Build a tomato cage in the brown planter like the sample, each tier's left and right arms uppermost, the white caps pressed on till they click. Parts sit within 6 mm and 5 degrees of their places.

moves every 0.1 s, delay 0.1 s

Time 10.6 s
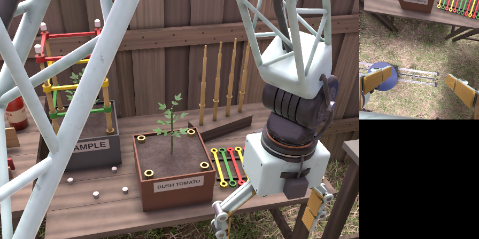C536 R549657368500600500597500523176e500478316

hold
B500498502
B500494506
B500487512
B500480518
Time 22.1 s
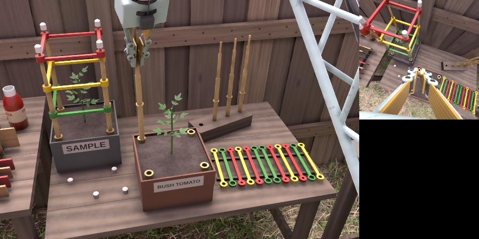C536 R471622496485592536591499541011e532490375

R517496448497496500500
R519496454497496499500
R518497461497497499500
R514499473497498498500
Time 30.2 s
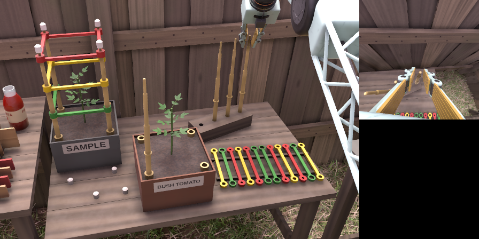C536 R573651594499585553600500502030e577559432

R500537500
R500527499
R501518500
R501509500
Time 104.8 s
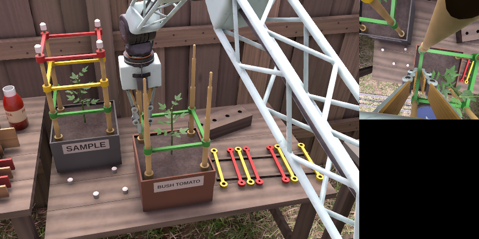C536 R474681494500600500597500522010e518532405

hold
hold
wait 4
R500501500500500500510
hold
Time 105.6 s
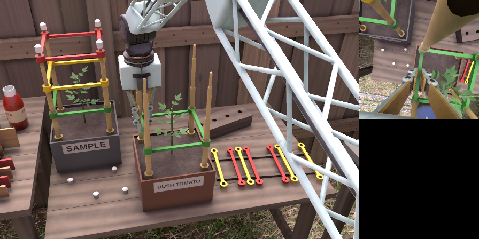C536 R474681494500600500597500522010e518532405

hold
hold
R500493500
R500481500
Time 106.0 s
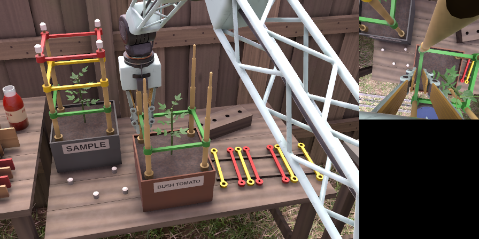C536 R474682494500600500597500522021e518532406

R501466499
R503454497
R506448496499501500500
R511447496
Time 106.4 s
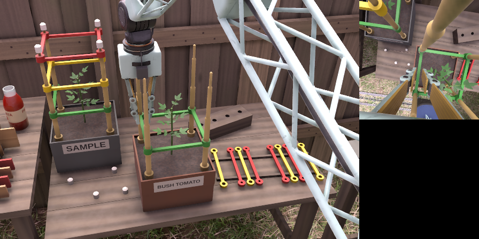C536 R474669494500600501597500522021e520525402

R518452499499501500500
R528457503
R538467508499501499500
R546480514
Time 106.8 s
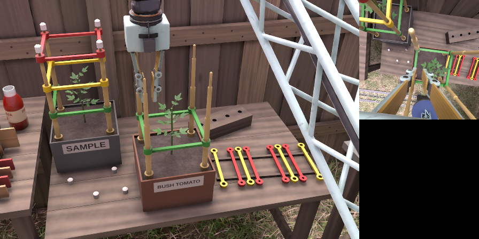C536 R482648493499600501598501521021e527512395

R550491515499501499500
R552500516
R551508515499501499500
R549517515500502499500
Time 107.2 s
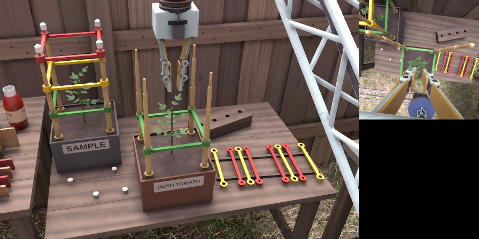C536 R503642498499600500598501520021e539508397

R545527513
R539535512500501499500
R532542512500501499500
R527547511501502499500
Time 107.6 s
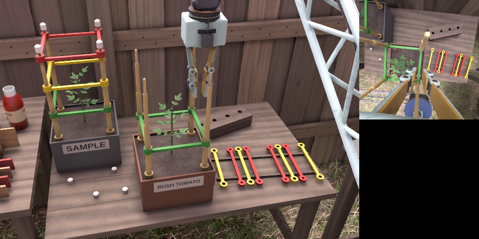C536 R524655503499600499598501518021e550514405

R523547510
R521549511501501499500
R519550512501501499500
R518549512
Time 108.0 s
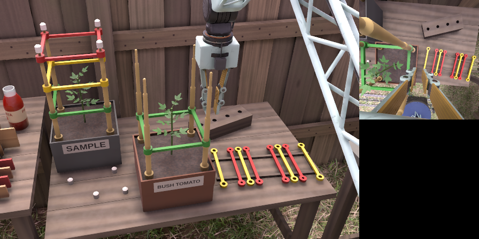C536 R533673507499600499599501516021e553523412

R516550511501501500500
R515552511
R512552511502502500500
R508552510
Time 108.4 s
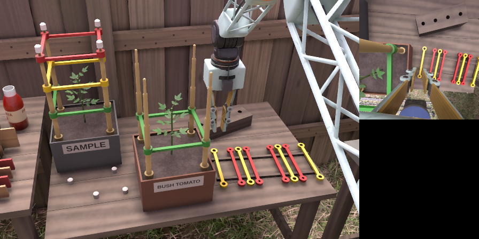C536 R540695511500600498599501515021e557538421

R505553509
R502553508502501500500
R500550506
R499544505502501500500
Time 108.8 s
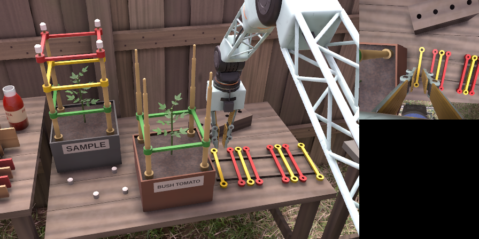C536 R543720515500600499599501512021e557559430

R499534502
R498523501
R499512501
R499505500
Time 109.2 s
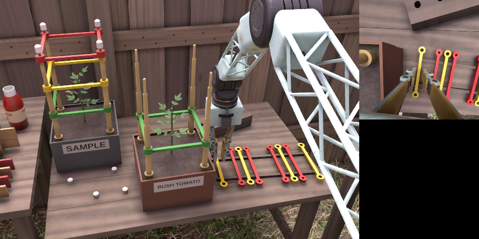C536 R543733516500600499599500512021e557567433

hold
hold
hold
R501508500
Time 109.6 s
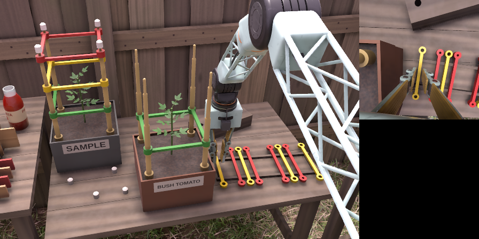C536 R543734516500600500599500512021e556567433

R501517500
R500520500
R500514500
R500507500
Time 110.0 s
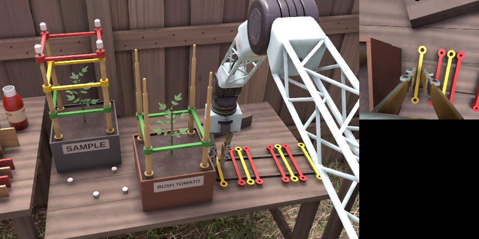C536 R543740516500600500599500512021e556573434

hold
hold
hold
R500500500500500500479
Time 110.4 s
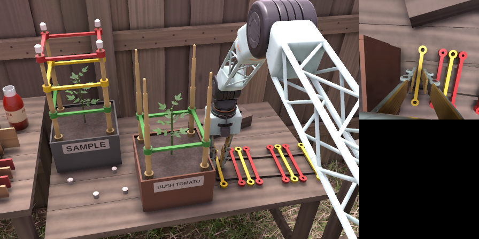C536 R543741516500600500599500512021e556573434

hold
hold
hold
hold
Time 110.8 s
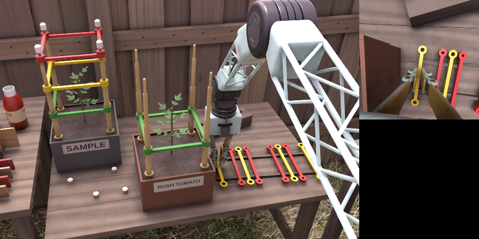C536 R543741516500600500599500512011e556573434

hold
R500493500
R500480500
R501463500500503499500
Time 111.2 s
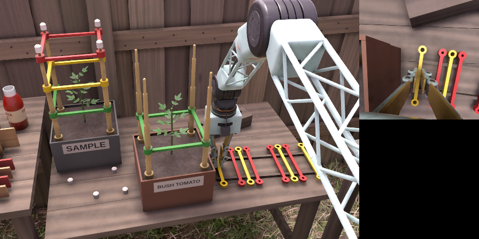C536 R543740516500600500599500512010e556572434

R502451500499507499500
R503445500498510500500
R505443501498513500500
R505443501498514500500
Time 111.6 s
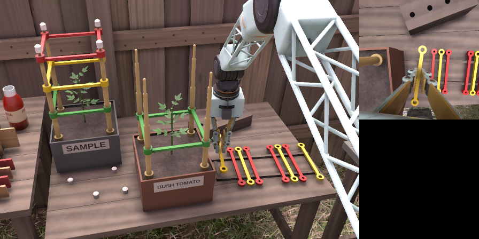C536 R544719516500600501600500501010e557557430

R505443501499514500500
R504443500499515500500
R502442500499515500500
R499444499498515500500
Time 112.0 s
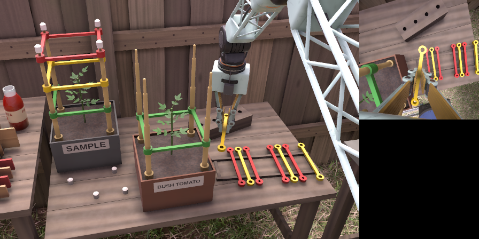C536 R546694516500600502598501479010e560540423

R495444497498516499500
R491444495499517499500
R487445492499518500500
R484446488499518500500
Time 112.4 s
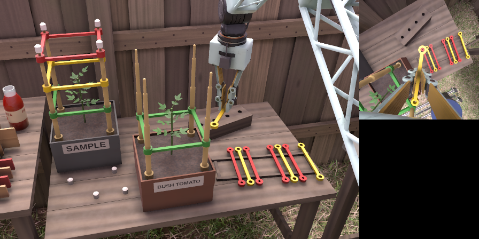C536 R542668514500600501588501453010e559523413

R481448485498518500500
R478451482498518500500
R476454479498518500500
R475455476499518500500
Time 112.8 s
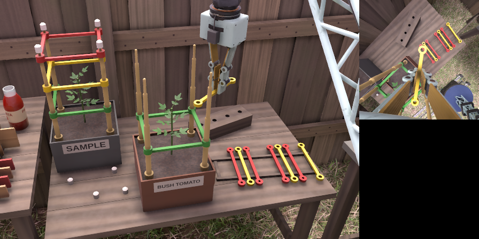C536 R535649509500600501575501434010e556513405

R474456474499518500500
R474457473499518500500
R473459471498518501500
R475460468498518501500
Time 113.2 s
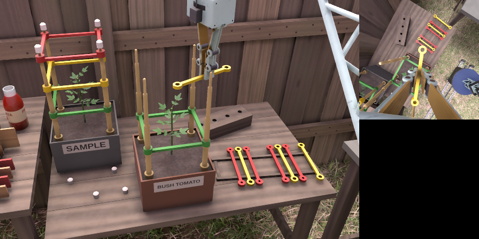C536 R523630498501600502554501416010e551500393

R479461466498518500500
R484465463498517500500
R489472464498514500500
R495483469498511501500
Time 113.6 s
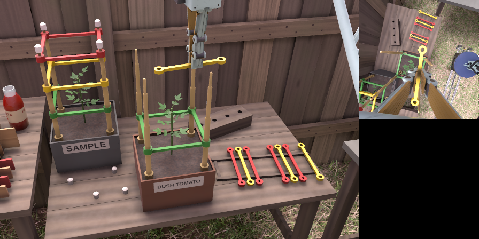C536 R514615483501600502531501405010e549488379

R498492477498507501500
R499499487498504500500
hold
hold
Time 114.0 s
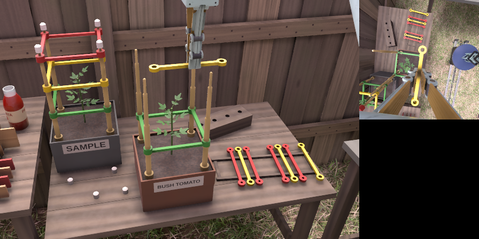C536 R513611475500600501522501402010e549482371

hold
hold
R494500498
R487501496
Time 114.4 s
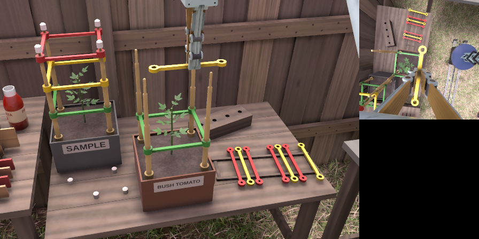C536 R513612475500600500522500402010e549483372

R484504495
R486507496
R492513498
R496518499
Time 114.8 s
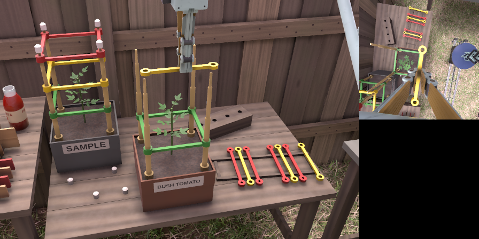C536 R507615474501600500522500402010e545484372

R499527500
R500535500
R500543501
R500546500
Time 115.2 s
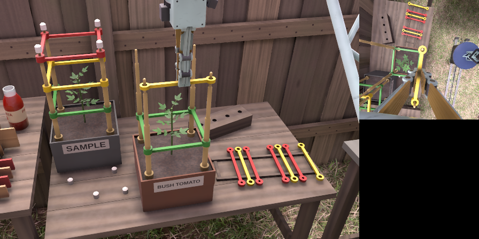C536 R506627474500600500522499402010e544487376

R500547499
R500546500
R500540500
R500533500
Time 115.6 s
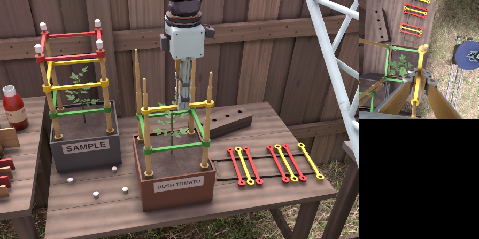C536 R506647474501600499522499402010e541494383

R501524500
R500517500
R500508500
hold
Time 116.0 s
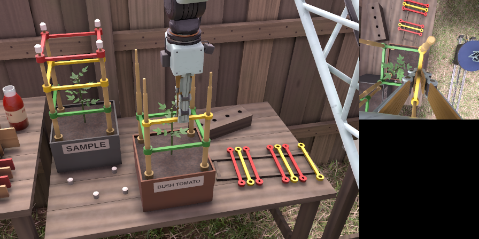C536 R506656474500600500522500402010e539498387

hold
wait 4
R500501500500500500510
hold
hold
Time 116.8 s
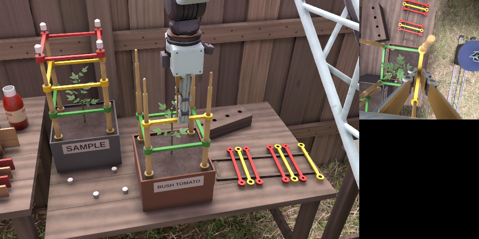C536 R506656474500600500522500402010e539498387

hold
hold
hold
R500493500
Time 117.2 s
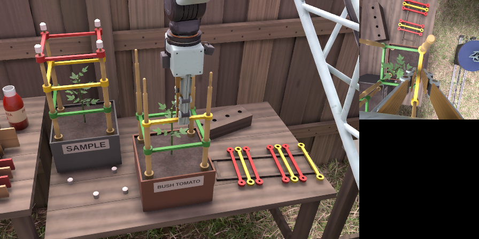C536 R506656474500600500522500402021e539498387

R500482500
R501474504500498500500
R502474512500496500500
R505481526500493500500
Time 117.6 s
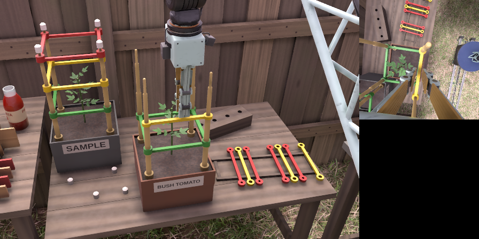C536 R507648475500600501524501403021e540496385

R509489540499488500500
R516499547499485500500
R523509546500483500500
R528519538501482500500
